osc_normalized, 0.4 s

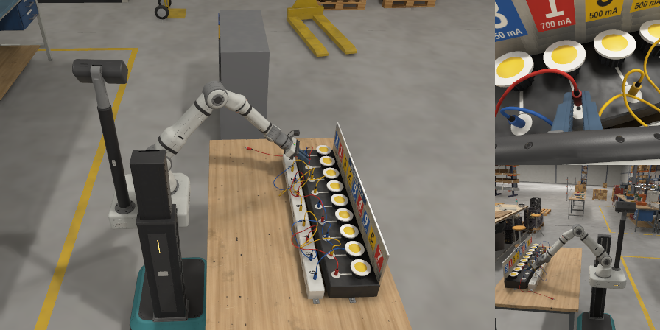R 162 -709 126, -16 -78 -60, -98 20 0, 11. Base. Camera -1602 -300 1480, 79 -5 -62, -5 -100 1

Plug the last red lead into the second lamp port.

[0.005, -0.019, -0.123, -0.008, -0.011, 0.001, 1.00, 0.000, 0.000, 0.000]
